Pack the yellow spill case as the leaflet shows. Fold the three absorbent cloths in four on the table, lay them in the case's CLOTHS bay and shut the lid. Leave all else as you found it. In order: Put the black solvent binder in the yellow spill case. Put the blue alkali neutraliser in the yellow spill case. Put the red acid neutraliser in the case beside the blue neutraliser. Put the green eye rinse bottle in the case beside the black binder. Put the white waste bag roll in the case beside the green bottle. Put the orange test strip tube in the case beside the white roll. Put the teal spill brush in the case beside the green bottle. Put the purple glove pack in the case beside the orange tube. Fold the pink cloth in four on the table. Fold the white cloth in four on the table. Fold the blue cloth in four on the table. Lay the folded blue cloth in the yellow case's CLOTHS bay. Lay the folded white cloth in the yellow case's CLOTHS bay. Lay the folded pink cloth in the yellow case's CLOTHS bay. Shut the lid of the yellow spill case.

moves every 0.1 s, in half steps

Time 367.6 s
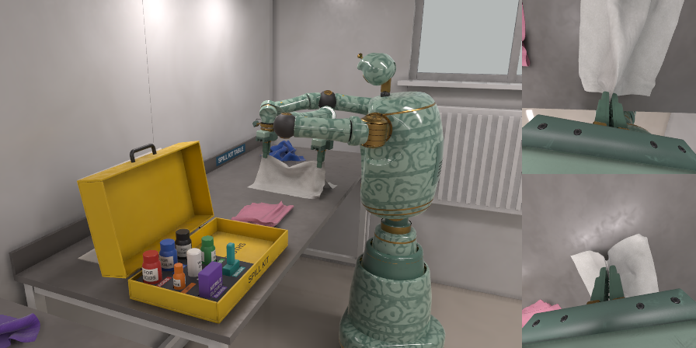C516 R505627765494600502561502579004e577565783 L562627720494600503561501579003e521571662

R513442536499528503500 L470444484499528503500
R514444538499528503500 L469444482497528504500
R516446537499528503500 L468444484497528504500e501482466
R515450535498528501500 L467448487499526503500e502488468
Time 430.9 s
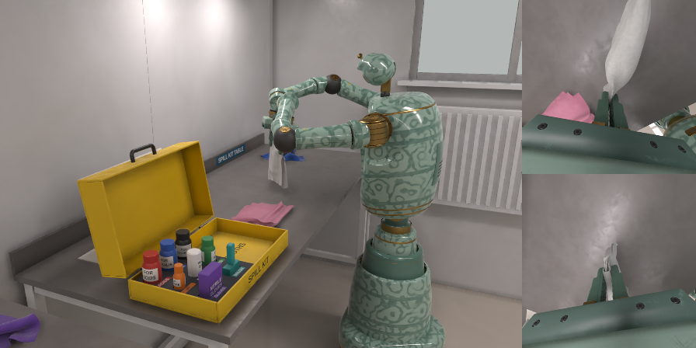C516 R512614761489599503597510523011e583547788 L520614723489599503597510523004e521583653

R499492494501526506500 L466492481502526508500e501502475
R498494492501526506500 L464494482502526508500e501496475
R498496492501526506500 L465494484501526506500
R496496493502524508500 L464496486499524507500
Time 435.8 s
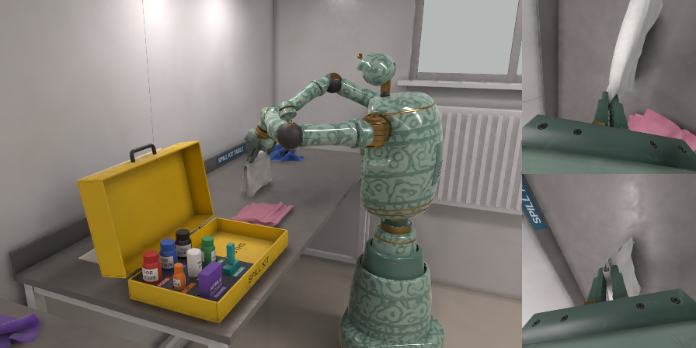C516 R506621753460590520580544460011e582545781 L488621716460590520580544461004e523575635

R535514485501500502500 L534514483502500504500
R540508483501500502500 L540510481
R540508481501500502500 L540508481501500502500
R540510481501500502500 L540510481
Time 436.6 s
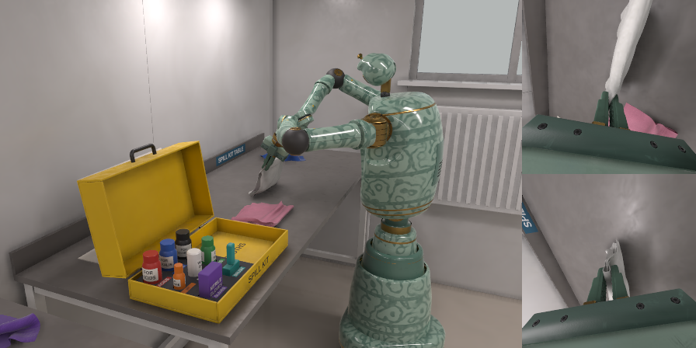C516 R522627745458588521579547461011e585540780 L504627708458588522579547461004e527577624

R532526484500500500500 L532526484
R531530485 L531528485
R530532488 L529532486
R530530488 L529532486
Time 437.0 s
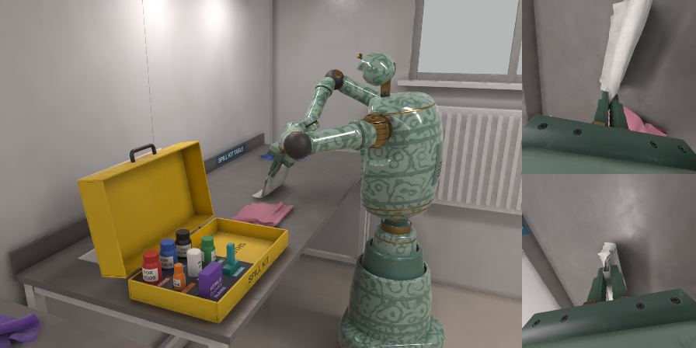C516 R528634742458588521579547461011e584541779 L510634705458588521579547461004e528580622

R529530486 L529532486
R531532485 L529530486e506508490
R531532485 L529532486
R529530486e488524499 L529532486
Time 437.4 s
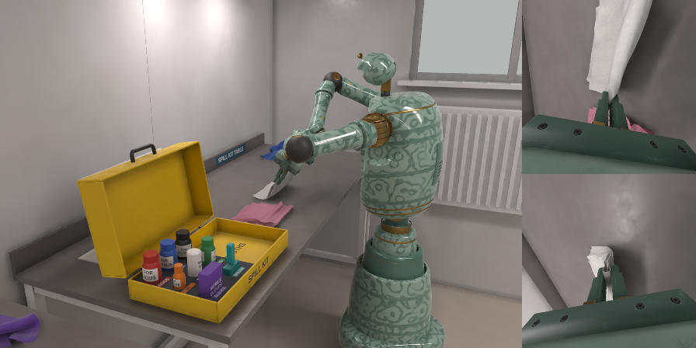C516 R534641739458588521579547461011e582544776 L516641702458588521579547461004e530583619

R531532485e488528503 L531532485
R530530488e488530503 L529530486
R531530487e487534502 L531532485
R531530485e487530495 L531530485
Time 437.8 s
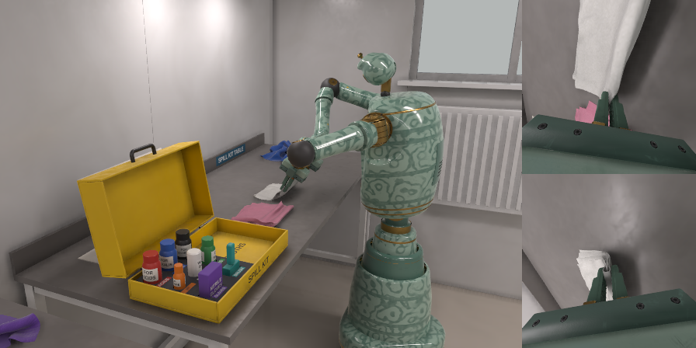C516 R541648735458588521579547461011e579550777 L523648699458588521579547461004e531586618

R531532485 L531530485
R525524488 L527524487
R523520489 L522522489
R518516491 L516516492
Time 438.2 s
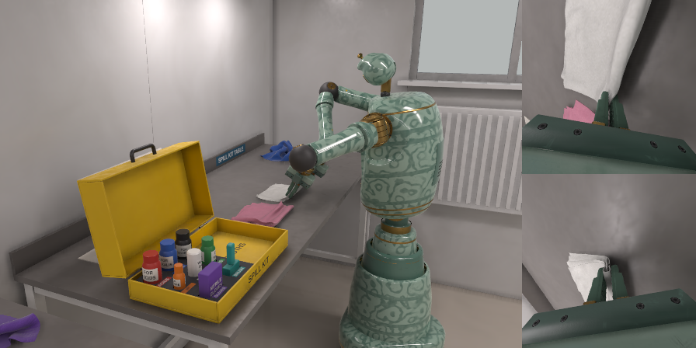C516 R546653733458588521579547461011e577555774 L528653697458588521579547461004e532590616

R513512494e496516500 L513512494
Re497514508 L507506496
hold
hold
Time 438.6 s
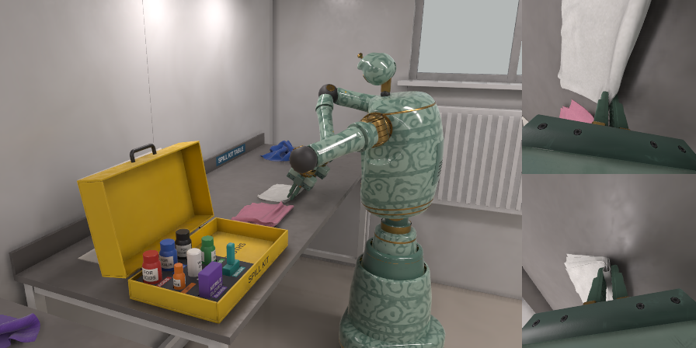C516 R547654732458588521579547461011e577557774 L529654696458588521579547461004e533591616

R502500499
R503500501500500500508 L502498499500500500505
hold
R504498498499500498510 L504498498497500499508
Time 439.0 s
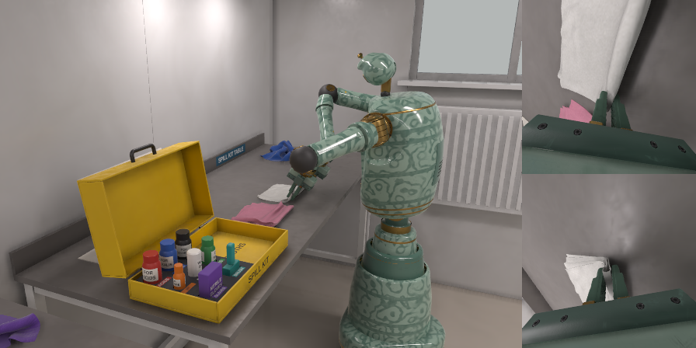C516 R547654732458588521579547461022e577557774 L529654696458588521579547461018e533591616

R505498497498500496505 L505498497
R504498498498500496504 L504498498498500496508
R504498498 L504498498498500496500
R505498497499500498500 L504496498
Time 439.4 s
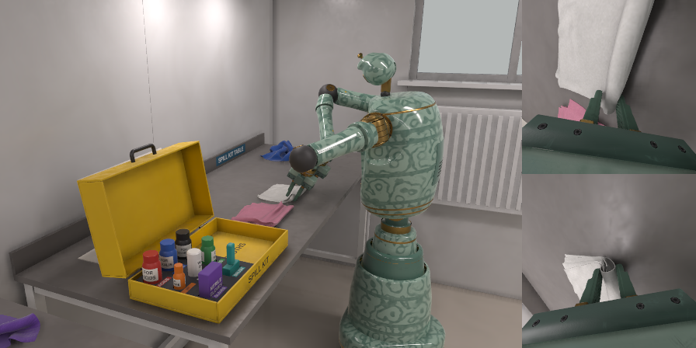C516 R548654732460589520580545460026e577557775 L530654695460589520580545460025e533590616

L504498498499500498500
hold
hold
hold
hold
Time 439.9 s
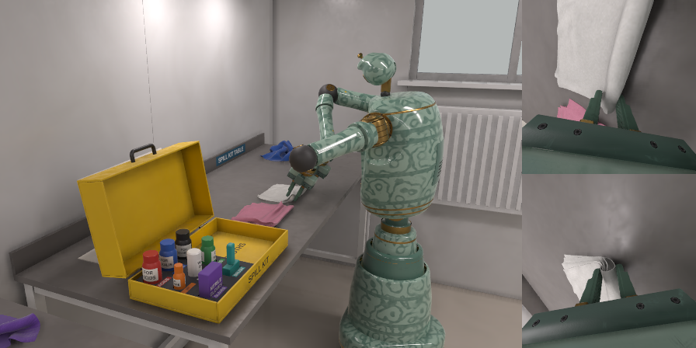C516 R549654732460590520580544460026e577557775 L530654695461590519581544460025e533590616

R505492497497500495500 L505490497498500496500
R511482495495500489500 L511482495496500491503
R516472492490500485500 L517472494493500486500
R518466491489500483503 L520466495491500482500
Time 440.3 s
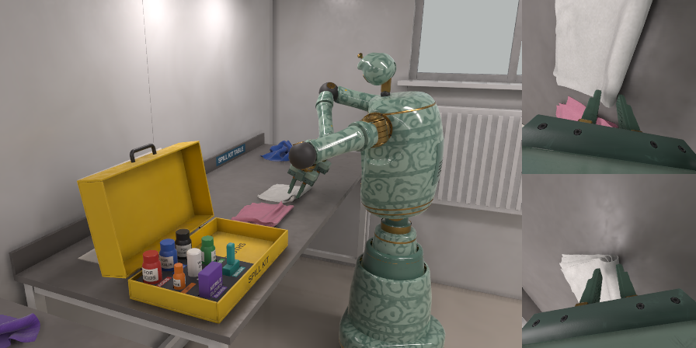C516 R551650730468594515584535458026e578556779 L533649694468593516584536459028e532587616

R514462493490500480500 L517460494489500478500
R511458495490500476500 L513456494489500477500
R508454498489500477500 L508454498489500477500
R508452503489498477503 L504454503489502477503
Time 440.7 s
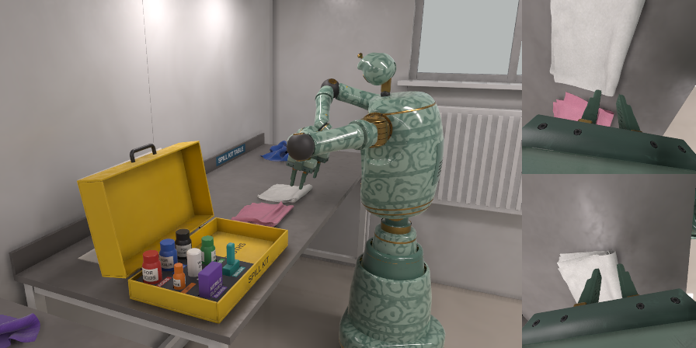C516 R553640730484598507588517456032e581552785 L535640693484598508588518456032e531580617

R510458511490496480500 L500456509490502480500
R511464519493494486503 L496460515493504486504
R517468530496492491500 L491466522496506491500
R520472537497490495504 L486470527497508495504
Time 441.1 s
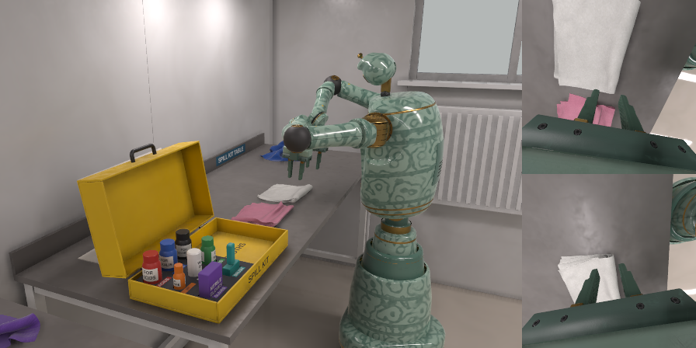C516 R556632734494600502592507460039e585549793 L533632697493600504588508452040e528574622

R521474543500488496500 L486474531498508496500
R521474543500488496503 L484476532498508496503
R522474545500488496500 L484474532498508496500
R522476545500488496504 L484474532498508496504
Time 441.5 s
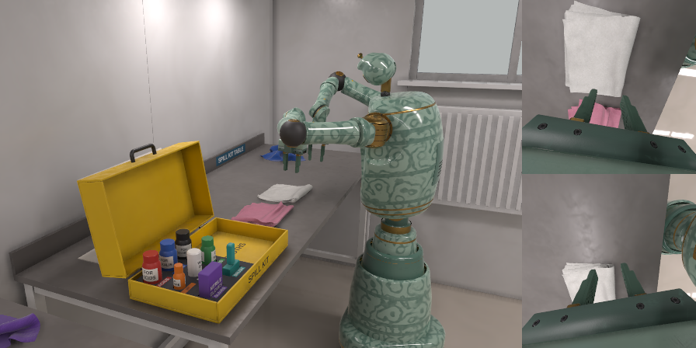C516 R561627744496600501595504469046e591546803 L530627704497600502585504447047e525571629

R522476545500488496500 L484474530498508496500
R523476542498488496500 L484474530498508496500
R520478537498488496500 L487478528499506498500
R516482532500490496504 L491482522497506499504
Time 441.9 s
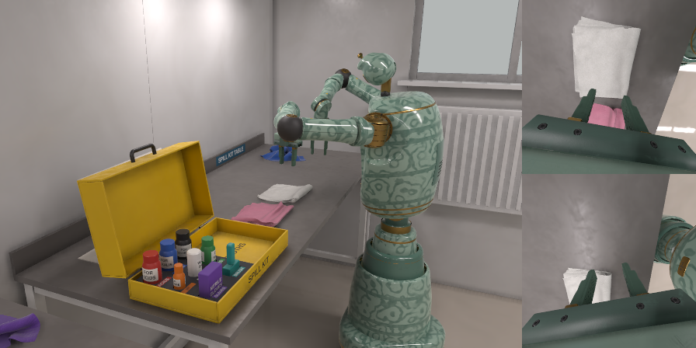C516 R565622753499600499598501478050e599543811 L527622710499600501582501443051e523568636

R512486525501494497500 L492486515499506498500
R511490517501496497500 L495490512
R506494508 L496494506
R501498502500500500500
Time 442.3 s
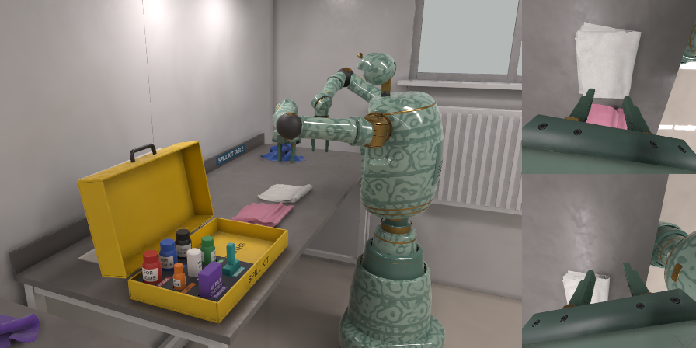C516 R567620756500600500598500481050e603542814 L525620712500600501581500441050e523567639

hold
hold
R502498499 B500499500
B500494500
B500485500
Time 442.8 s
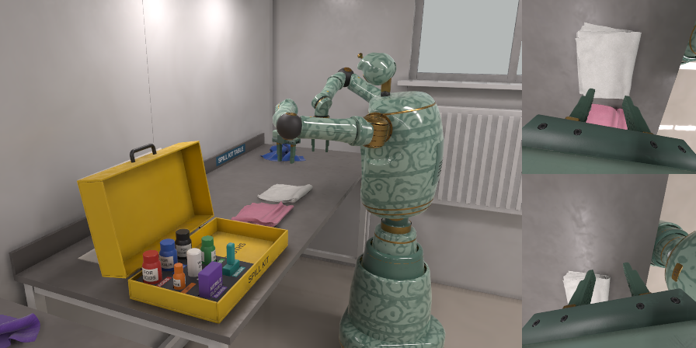C516 R567620756500600500598500480050e603542815 L526620713500600501581501441050e523567640

B501474500
L504498505 B501464500
B501455500
B502448500
